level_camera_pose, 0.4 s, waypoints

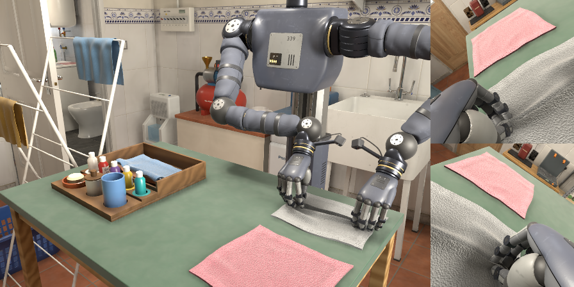R 238 490 937, 8 99 -13, -64 -5 -76, 2, tips 18 40 122, 25 54 125, 4 60 125, -12 52 120, -28 55 110. L 368 489 825, -13 99 6, 65 4 76, 2, tips 16 -39 123, 23 -56 125, 3 -56 124, -13 -51 122, -28 -53 109. Base. Camera 507, 0 32 95, 100 1 0
R560622484508599487436495424002t500500500i500500500m500500500r500500500l500500500 L592622456487599506565504576002t500500500i500500500m500500500r500500500l500500500 B500500500

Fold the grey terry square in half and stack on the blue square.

R559620485508599488435496424000t502530484i495483492m501487495r500498499l500499500 L592620456487599506565504576000t504469484i496522490m501510496r500501500l500501500
